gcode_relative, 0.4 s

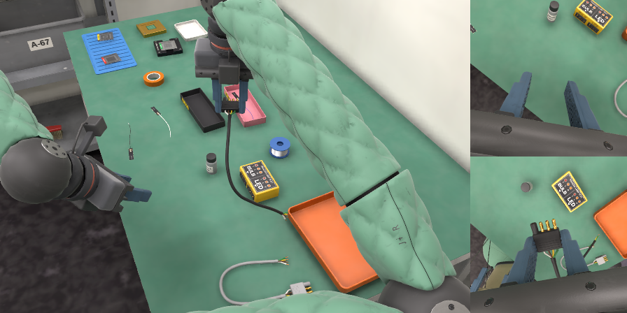R 587 -446 1058, 3 2 -100, 17 -99 -1, 31. L 446 -302 956, 59 -30 -75, -45 -89 0, 44. Camera -12 -586 1530, 70 15 -70, 21 -98 0

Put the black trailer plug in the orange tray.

T1 G91 G1 X-1.7 Y-32.4 Z-2.5 A0.0 B-1.0 C16.8 S21.3
T2 G91 G1 X0.0 Y0.1 Z0.0
